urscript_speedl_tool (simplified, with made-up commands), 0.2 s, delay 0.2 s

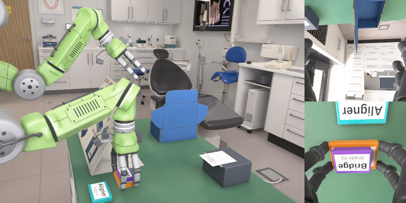R -70 416 644, 1 100 0, -38 0 92, 70, tips 19 -45 147, 18 41 146, -18 41 146, -18 -45 147. L -60 146 962, 66 73 18, -26 -1 97, 126, tips 18 74 147, 18 -74 147, -18 -74 147, -18 74 147. Base. Camera 1216, 1 27 96, 100 -3 0

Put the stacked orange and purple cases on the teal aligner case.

right: speedl(in_tool([0.129, 0.022, -0.005, 0.00, 0.00, 0.00]), a=5)
right: rq_move(144)
right: set_thumb([0.000, 0.000, 0.000])
right: set_index([0.000, 0.000, 0.000])
right: set_middle([0.000, 0.000, 0.000])
right: set_ring([0.000, 0.000, 0.000])
left: speedl(in_tool([0.000, 0.000, 0.000, 0.00, 0.00, 0.00]), a=5)
left: rq_move(0)
left: set_thumb([0.000, 0.000, 0.000])
left: set_index([0.000, 0.000, 0.000])
left: set_middle([0.000, 0.000, 0.000])
left: set_ring([0.000, 0.000, 0.000])
set_base([0.000, 0.000, 0.00])
